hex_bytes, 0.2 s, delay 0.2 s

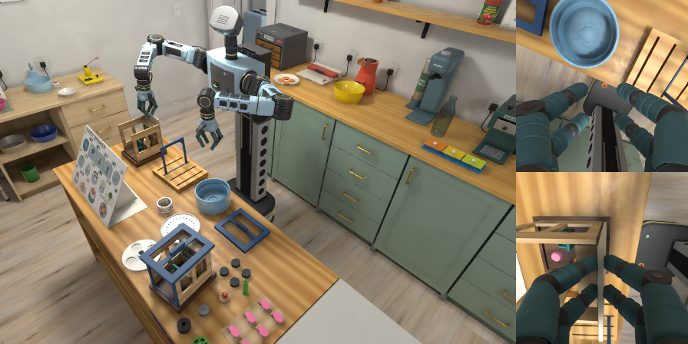R -557 879 1552, -2 100 -5, 68 5 73, 1, tips 18 -9 131, 19 8 131, -19 7 131, -19 -10 133. L -184 820 1190, 0 100 0, -93 0 37, 28, tips 19 22 131, 19 -22 131, -19 -22 131, -19 22 131. Base. Camera 1100, 2 63 77, 100 -4 0

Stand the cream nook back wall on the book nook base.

8087FD811800800800FFF800800800800800800800800800800800800800800800800800800BEE800800800800800800800800800800800800800800800
